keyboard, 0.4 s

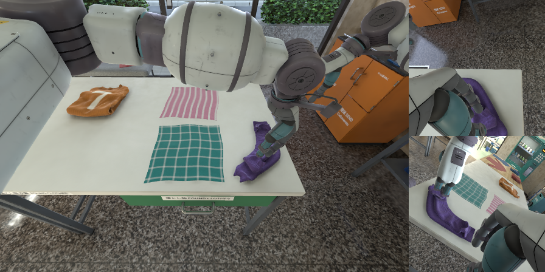R 379 342 498, -1 100 0, -100 -1 -3, 31, tips 21 32 153, 30 83 155, 6 84 154. L 186 392 290, -40 87 -28, -71 -49 -51, 20, tips 21 -38 153, 30 -78 155, 6 -78 155. Base. Head 0 48. Camera 1278, 0 74 67, 100 0 0

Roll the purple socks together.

R> x1 L> a25 f2 s17 i7 l10
